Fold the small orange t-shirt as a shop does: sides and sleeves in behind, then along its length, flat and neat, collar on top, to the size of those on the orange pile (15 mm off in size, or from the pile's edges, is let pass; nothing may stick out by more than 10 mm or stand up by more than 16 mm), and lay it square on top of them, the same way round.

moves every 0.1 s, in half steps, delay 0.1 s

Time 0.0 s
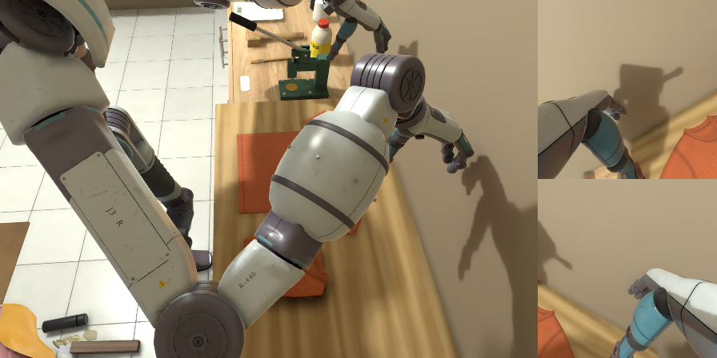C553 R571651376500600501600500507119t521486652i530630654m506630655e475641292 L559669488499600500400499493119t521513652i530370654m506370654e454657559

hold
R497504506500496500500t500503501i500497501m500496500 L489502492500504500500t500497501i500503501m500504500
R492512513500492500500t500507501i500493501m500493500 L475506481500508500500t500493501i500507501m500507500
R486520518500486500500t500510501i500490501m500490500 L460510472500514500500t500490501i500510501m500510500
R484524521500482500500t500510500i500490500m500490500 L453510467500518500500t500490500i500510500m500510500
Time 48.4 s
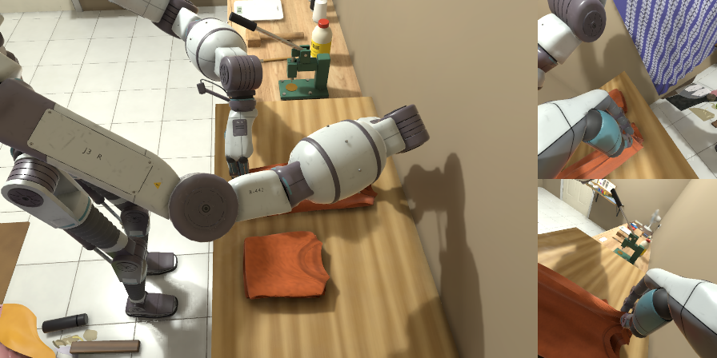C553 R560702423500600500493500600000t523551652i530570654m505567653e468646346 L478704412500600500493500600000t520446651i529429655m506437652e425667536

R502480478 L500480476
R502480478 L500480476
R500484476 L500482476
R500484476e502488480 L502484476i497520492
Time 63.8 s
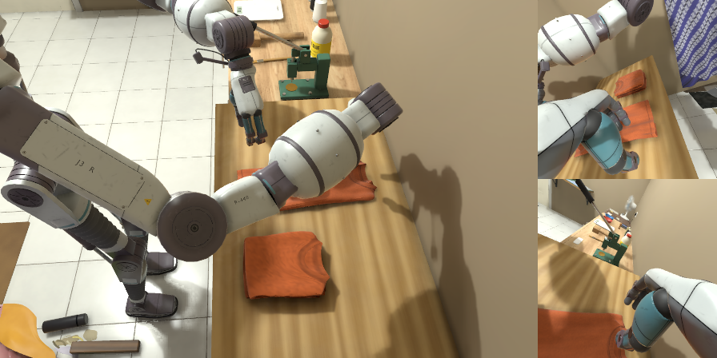C553 R554696434499600502521499598056t521520654i530596655m506597655e462651338 L483698443499600498457501590056t521480653i530404654m505404655e408658559

R489502449504520503500 L532504504496478501500
R485506450504522503500 L534504504496476501500
R483506452504524503500 L536506503496476499500
R478508453504524503500 L536506501496474499500
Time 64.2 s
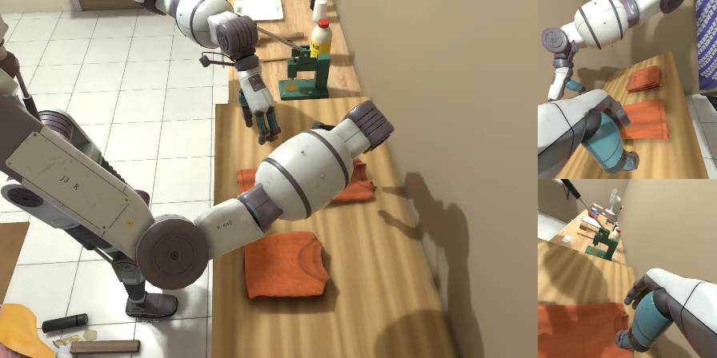C553 R551696422498600505538496593056t521520654i530596655m506597655e455654327 L490699444498600495441503581056t521480653i530404654m505404655e407661557

R476508457504524503500 L537508499496472501500
R471510460504524503500 L537510497496472501500
R468514464506526503500 L540512493496472499500
R467516467506526501500 L540514493496472499500
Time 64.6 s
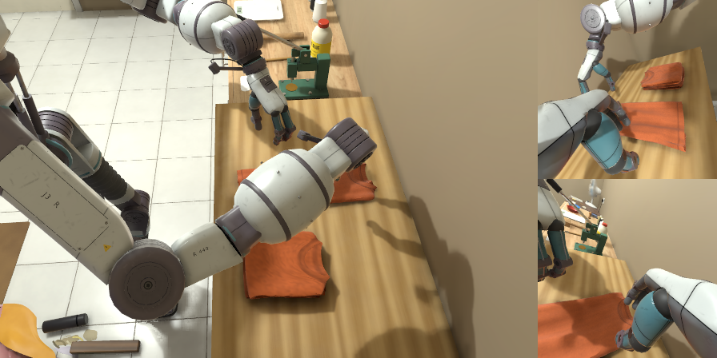C553 R546698413497600508554494584056t521520654i530596655m506597655e446657317 L498701444498600491426505567056t521480653i530404654m505404655e407665552

R469516472504526501500 L536516491496472501500
R468516478504526503500e456510465 L535516488496472501500
R467518482506526503500 L535516488496472499500
R468518484506526503500 L533518488496472499500
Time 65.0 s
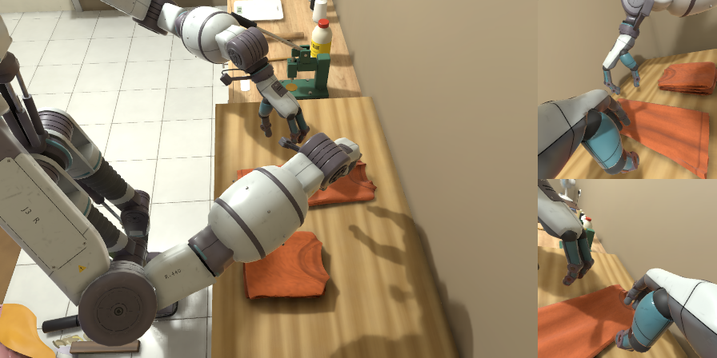C553 R539702407498599513570492571056t521520654i530596655m506597655e435660308 L506704442499599487413506550056t521480653i530404654m505404655e408671545

R467522490504524503500 L529522487498472502500
R471520494504524503500 L527520485498474500500
R474520497504524503500 L525518484496474499500
R476522500504522503500 L521520486496476499500
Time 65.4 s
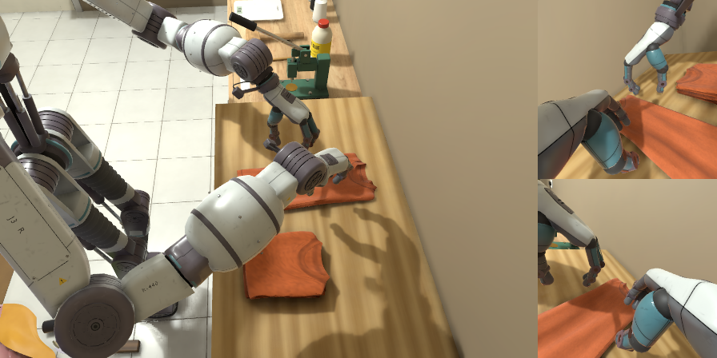C553 R532706404499599517583492556056t521520654i530596655m506597655e426665305 L513708439501599484405506531056t521480653i530404654m505404655e407678535

R477522504502520500500 L517518487498476500500
R482520507502520500500 L515518486498478500500
R486518508502520502500 L513518486498480500500e498518467
R488518510502516502500 L508516487498482500500
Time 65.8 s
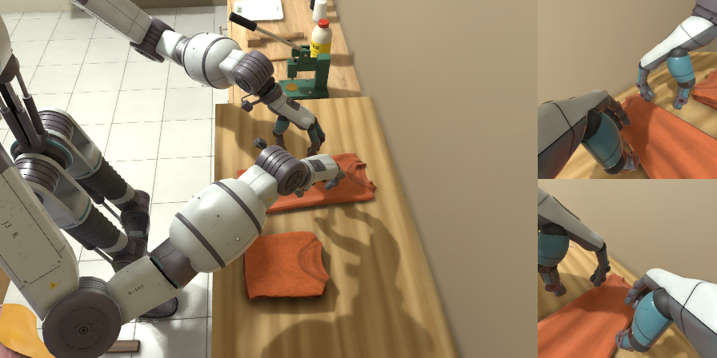C553 R527710405500598519591492541056t521520654i530596655m506597655e418670306 L518712436504598481401506513056t521480653i530404654m505404655e406683526

R490516510502514500500 L506514489498484500500
R493514507502514500500 L506514491498486502500
R495512507502510500500 L505510493500488500500
R497508506500506500500 L503506496500494500500
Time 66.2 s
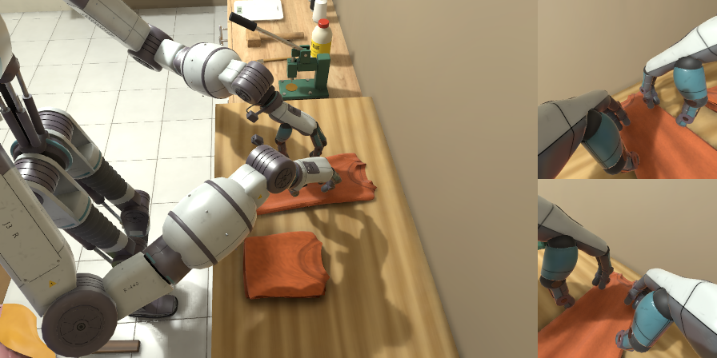C553 R525714407501598521595492530056t521520654i530596655m506597655e414675309 L519715433505598480400505501056t521480653i530404654m505404655e405686520

hold
hold
hold
R498506500 L498506498
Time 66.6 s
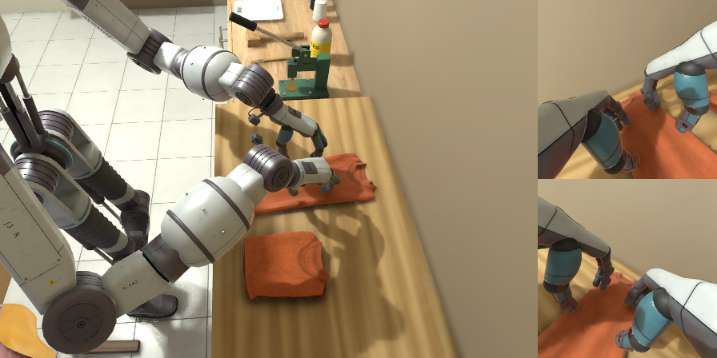C553 R525715407502598521596492527056t521520654i530596655m506597655e413676311 L520716433506598480400505498056t521480653i530404654m505404655e405687519

R498510498 L496512497
R498516498 L495518495
R500520498500498500500 L495522495
R500522498 L497522495
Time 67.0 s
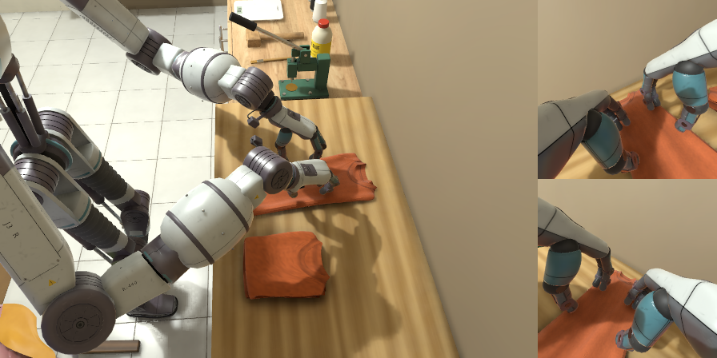C553 R525717407502598521596492527056t521520654i530596655m506597655e413677311 L519718432506598480400505498056t521480653i530404654m505404655e404688518

R501520496 L498520498
R498514498 L500514498500498498500
R498512500 L500512500
hold
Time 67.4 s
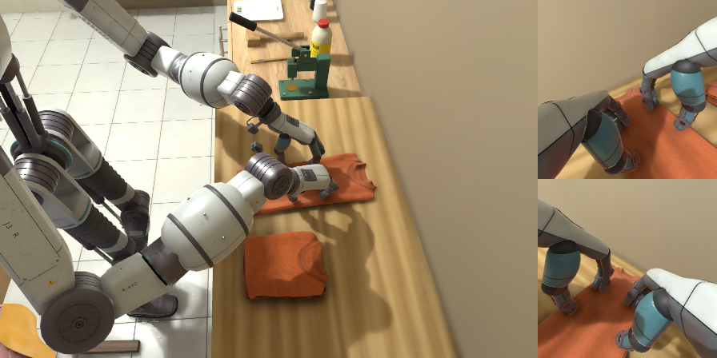C553 R525721407502598521596492528056t521520654i530596655m506597655e412677311 L519722431506598480400506497056t521480653i530404654m505404655e402689517

hold
hold
L500502500
R500504500 L500504498
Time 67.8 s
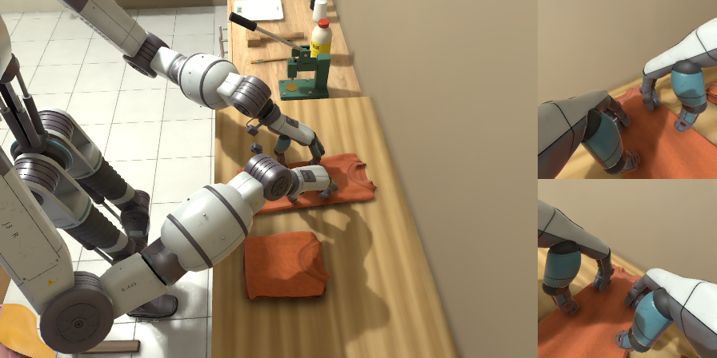C553 R525722407502598521596492528056t521520654i530596655m506597655e412677311 L519723431506598480400506497056t521480653i530404654m505404655e402689517

R500506502 L500506498
R500508502 L500508498
R502508502 L500506498
R502508502 L500506498
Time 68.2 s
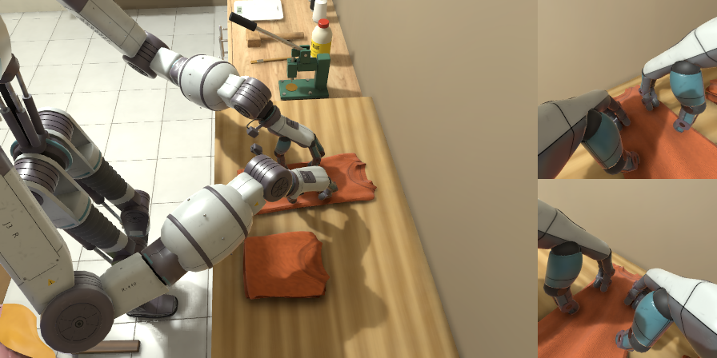C553 R525723407502598521596492528056t521520654i530596655m506597655e411678311 L519725431506598480400506497056t521480653i530404654m505404654e402689516

R500506502t501500500 L500508498
R500508502 L498508498
Lt501500501
Rt501500500 L500508500
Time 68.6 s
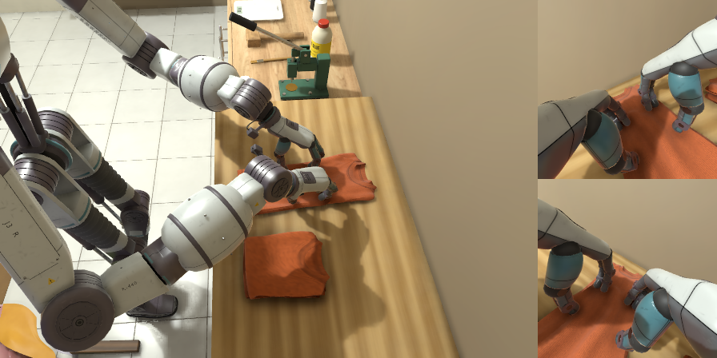C553 R525724407501598521596493528056t521520653i530596655m506597655e411678312 L519725431506598480400506497055t521480653i530404654m505404654e402689516

hold
Lm501499500
Lt501502500
Rm500499499
Rt502500500 L502506498
hold
Lt501502500
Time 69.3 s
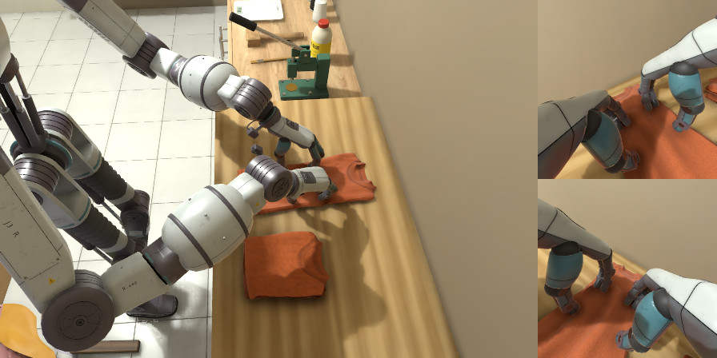C553 R525724407501598521596493528055t521520653i530596655m506596654e412678312 L519725431506598480400505497056t521480653i530404654m506404654e402689516

Lt501502500m499500500
L500506498500500500500
R500508502502500500500m501501501 L500506498500500502500
R502506502502500502500m500501501 L502506500499500504500t501502501
R502506500500500502500t501499500 L502504500499500506500t501503501
L502506500
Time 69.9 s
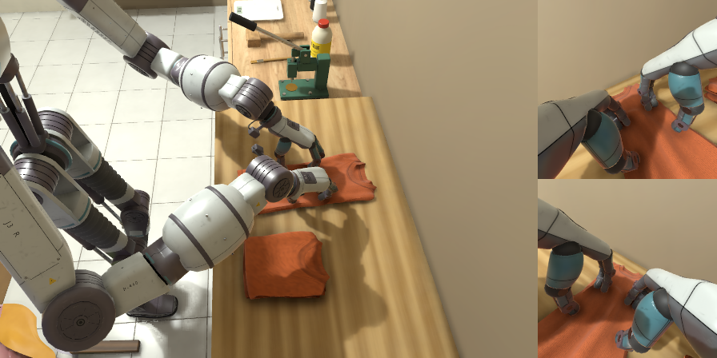C553 R525724407500598521596494529055t522520653i530596655m506596655e412678312 L519725431504598480400503498056t522480653i530404654m506404654e403689516

R500506502500500500500
R500508502 Lt500501500
Rt500500501 Lm500499501
L500508498
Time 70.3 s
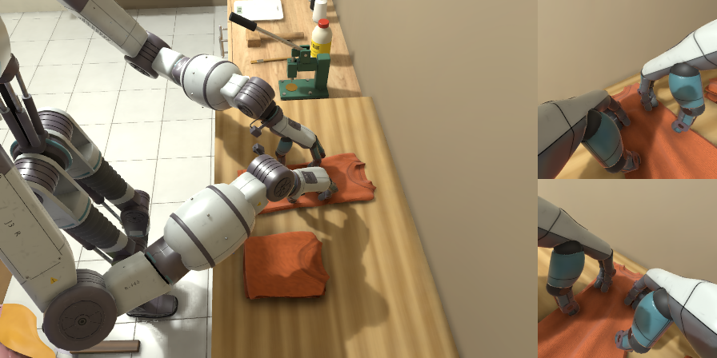C553 R525724407499598521596495529056t522520653i530596655m506596655e413678312 L519725431502598480400502498057t522481654i530404654m506404654e404689516

hold
Lt499501500
Rt500499500 Lm500499501
Lt499500499
Rt500501500i500499500m500499500 Lt500497499i500503500m500502500
Rt500508499i500495499m500497499 L500506500500500502500t500491499i500505500
Rt500514498i500491499m500495499 Lt501482498i500511499m500506499
Rt501518497i500490499m500494499 L502508500t501477496i500514498m500508499
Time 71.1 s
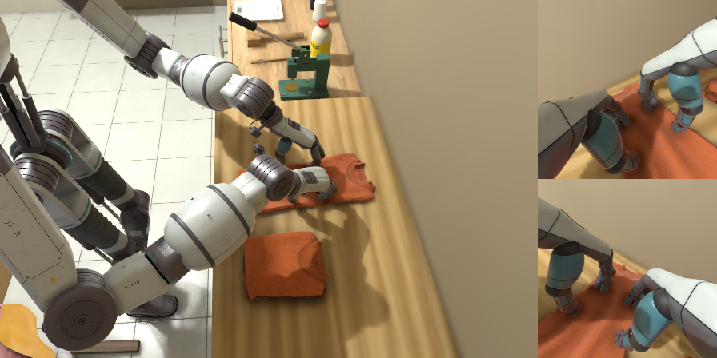C553 R525724407499598521596495529053t522521653i530594654m506595654e413678312 L519725431503598480400502497052t522478653i530406654m506405654e404689516

R500506500t501520496i500488498m500492499 Lt501478495i500514497m500510498
R500506500t500511498 L500506500t500489498i500508499m500508500
R500506500t499502500i500497500m500495500 Lt500501501i500501500
Rt499496502i500501501m500497501 L498506500t499506503i500498502
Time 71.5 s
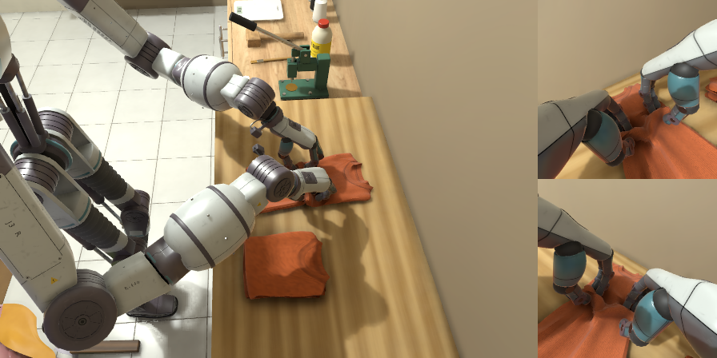C553 R525724407500598521596494529021t523543650i530580652m506587653e412678312 L519726431502598480400502498015t523454649i530422652m506415652e404689516

R498508500t499495502i500502501 L500508500t499507502m500501501
R498510502t499495502 L500508498t499505502i500499501m500501501
Ri500501501m500499501 Lt500504501i500499500
Rt500496501 L498510500t500504501
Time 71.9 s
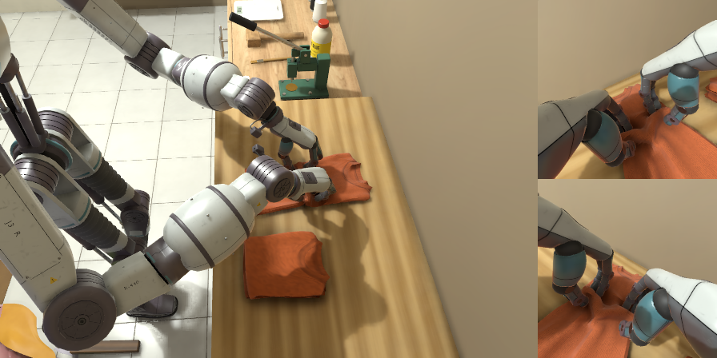C553 R525724407500598521596494529024t522539652i530581653m506585653e412678313 L519726431503598480400502498020t522459651i530420654m506417652e404689515

Ri500501501 Lt500504501i500498500
Rt500494501i500503501m500502501 Lt500507501i500496501m500497502
Rt499491501i500506500m500504501 Lt499510501i500493501m500494502
Rt499490501i500506500m500505501 L500508500t499510501i500493501m500493502
Rt499491501m500505501 Lt499509501m500493502
